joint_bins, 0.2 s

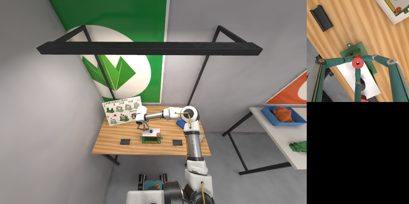R joints 112 8 -118 99 109 -64 142, 532 79 165, 0 0 -100, 50 -87 0, 28, tips 0 -20 198, 18 10 199, -18 10 199. Torso joints 442. Base. Camera 60 -5 1114, 66 -1 -76, -2 -100 0

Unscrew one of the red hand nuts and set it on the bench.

128 128 128 128 128 128 128 19 128 128 128 127 128 128 129 128 128 128 128 128 128
